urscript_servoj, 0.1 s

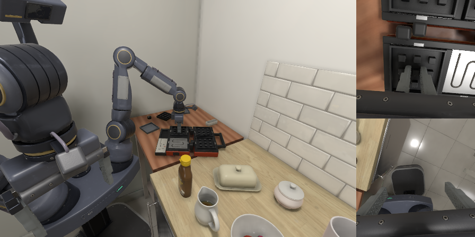R joints -20 17 11 71 -21 102 28, 423 -140 300, 0 0 -100, 0 -100 0, 110. L joints 19 -5 -31 116 -19 54 -8, 226 474 57, 0 1 -100, 54 -84 0, 16. Torso joints 502. Base. Camera 677 -189 568, -50 72 -48, 82 57 0
servoj([-0.3436, 0.2898, 0.1855, 1.2438, -0.3612, 1.7826, 0.4803]) # right
rq_move(0) # right
servoj([0.3325, -0.0903, -0.5341, 2.0241, -0.3341, 0.9407, -0.1400]) # left
rq_move(217) # left
set_torso([0.502])
set_base([0.000, 0.000, 0.0000])

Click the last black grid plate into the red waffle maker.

servoj([0.3267, -0.1349, -0.5124, 1.9921, -0.3496, 1.0197, -0.1116]) # left
set_base([0.000, 0.000, -0.0003])
